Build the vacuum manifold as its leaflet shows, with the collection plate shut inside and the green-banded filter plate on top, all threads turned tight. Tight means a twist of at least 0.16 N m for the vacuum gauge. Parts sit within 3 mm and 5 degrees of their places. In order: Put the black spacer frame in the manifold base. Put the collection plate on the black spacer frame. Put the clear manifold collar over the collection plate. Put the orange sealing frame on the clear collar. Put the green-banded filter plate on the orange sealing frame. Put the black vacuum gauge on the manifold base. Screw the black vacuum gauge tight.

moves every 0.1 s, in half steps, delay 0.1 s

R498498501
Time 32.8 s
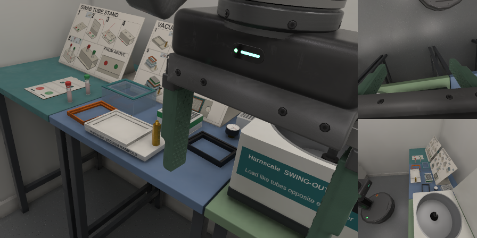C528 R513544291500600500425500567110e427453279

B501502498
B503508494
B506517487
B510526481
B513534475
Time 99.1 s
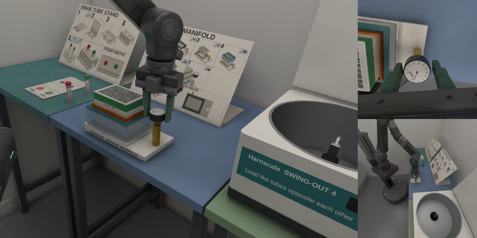C528 R493595418500600500599500490051e434467402

R497498500500398500500
R497498498500398500500
R498500496502398501500
R498500499502398501500
R498498499500398500500
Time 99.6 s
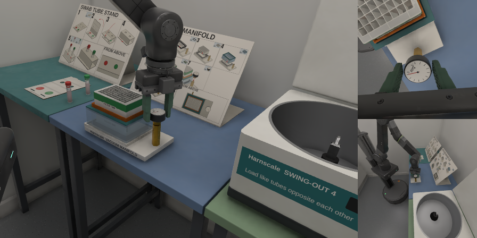C528 R493595418499600500571500570051e434467402

R498498499500398500500
R498498499500400500500
R498498499500400500500
R498498499500398500500
R498498499501398498500
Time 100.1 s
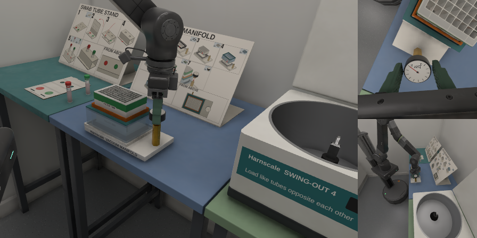C528 R493595418500600500472500596051e434467402

R498500499501398498500
R498500499500398500500
R498498499500398500500
R498498499500398500500
R497498498500398500500
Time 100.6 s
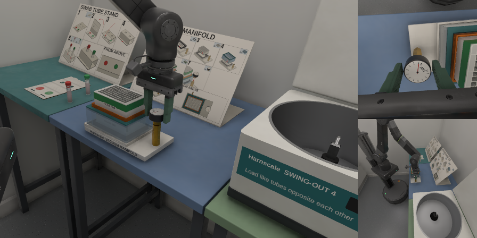C528 R493595418500600500405500531051e434467401

R497498500500398500500
R498498499500398500500
R498498499500398500500
R498500499500400500500
R498500499500400500500
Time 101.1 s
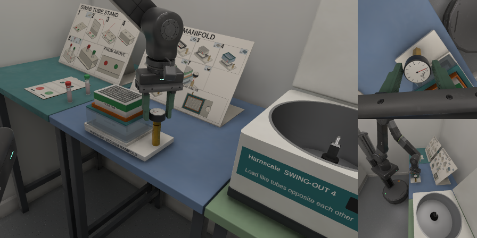C528 R493595418500600500421499438051e434467402

R498498499500398500500
R498498499500398500500
R498498499501398498500
R498498499503406500500
R497498498500442500500
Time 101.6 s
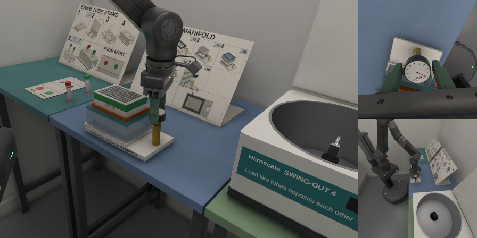C528 R493595418500600500495500400051e434467401

R498498499500480500500
hold
R498500499500500500485
hold
hold
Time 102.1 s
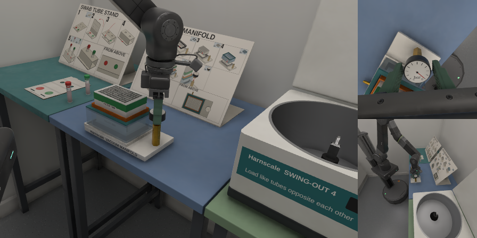C528 R493595418500600500505500400043e434467402

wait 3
R498498499500500500504
R498498499500508500500
R498498499500544500500
R498496499500582500500
R498496499500598500500
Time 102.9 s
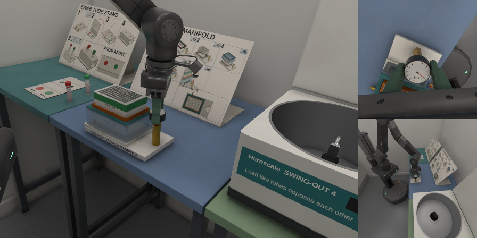C528 R493595418500600500472500404043e434467402

R498496499500602500500
R498496499500602500500
R498496499500602500500
R498496499500602500500
R498496499500602500500
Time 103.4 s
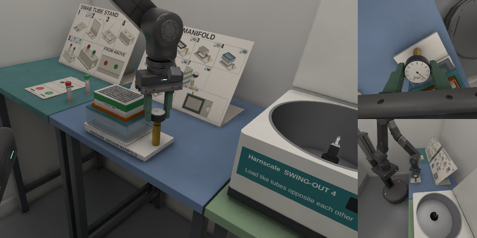C528 R493595418500600500402500479043e434467401

R498496499500602500500
R498496499500602500500
R498496499499602502500
R498496499499602502500
R498496499500602500500
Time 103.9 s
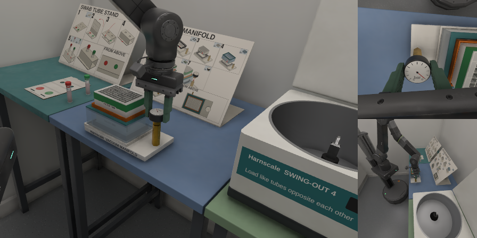C528 R493595418500600500422500562043e434467402

R498496499500602500500
R498496499500602500500
R498496499500602500500
R498496499500602500500
R498496499500602500500
